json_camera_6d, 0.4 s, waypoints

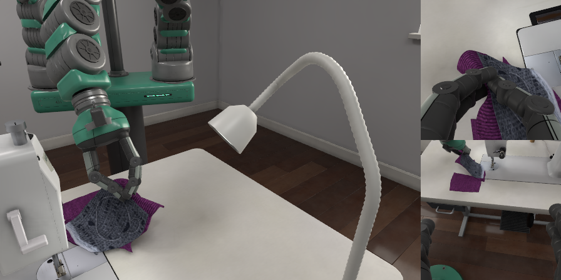R -530 -153 599, 58 79 -21, -67 32 -67, 126, tips 0 -75 146, 12 74 147, -12 74 147. L -147 86 500, 38 92 -7, -89 34 -30, 0, tips 0 5 147, 12 -1 147, -12 -8 149. Camera 1134, 0 -91 -42
{"right": {"position": [-0.530, -0.153, 0.599], "rotation": [0.462, -0.525, -0.715, -0.672, 0.319, -0.668], "gripper": 0.126, "thumb": [0.000, -0.075, 0.146], "index": [0.012, 0.074, 0.147], "middle": [-0.012, 0.074, 0.147]}, "left": {"position": [-0.147, 0.086, 0.500], "rotation": [0.255, -0.180, -0.950, -0.890, 0.340, -0.303], "gripper": 0.000, "thumb": [0.000, 0.005, 0.147], "index": [0.012, -0.001, 0.147], "middle": [-0.012, -0.008, 0.149]}}

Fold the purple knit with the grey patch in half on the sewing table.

{"right": {"position": [-0.530, -0.153, 0.599], "rotation": [0.462, -0.525, -0.715, -0.672, 0.318, -0.668], "gripper": 0.126, "thumb": [0.000, -0.075, 0.146], "index": [0.012, 0.074, 0.147], "middle": [-0.012, 0.074, 0.147]}, "left": {"position": [-0.148, 0.073, 0.494], "rotation": [0.261, -0.173, -0.950, -0.892, 0.332, -0.306], "gripper": 0.000, "thumb": [0.000, -0.016, 0.136], "index": [0.012, 0.013, 0.140], "middle": [-0.012, 0.010, 0.140]}}
